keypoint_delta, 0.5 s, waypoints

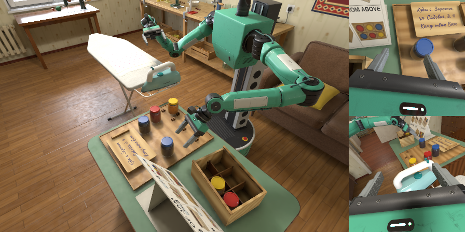R -119 479 1246, 32 28 -91, -95 10 -31, 110. L 30 652 579, -62 75 -24, -36 0 93, 79. Base. Camera 803, 0 67 74, 100 1 0

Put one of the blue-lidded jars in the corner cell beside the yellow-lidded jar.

R500500500500500500500500500 L470512535502500521488502507 B500500500
